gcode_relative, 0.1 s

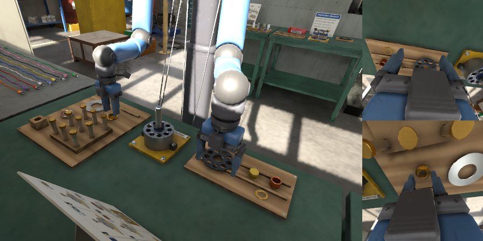R 448 -98 39, 1 1 -100, 1 -100 -1, 43. L 523 409 97, 0 0 -100, 0 -100 0, 94. Base. Camera 956 550 516, -71 -43 -55, -55 83 5

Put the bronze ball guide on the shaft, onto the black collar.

T1 G91 G1 X0.0 Y0.0 Z-4.4
